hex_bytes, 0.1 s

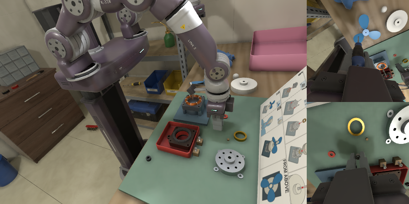R 126 449 422, 1 100 0, -46 0 -89, 14. L 144 241 808, 0 100 0, 41 0 -91, 29. Base. Camera 497, -14 57 81, 97 24 0

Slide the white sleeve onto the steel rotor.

7897A4714800800800FFF800800800800800800FEC800800800
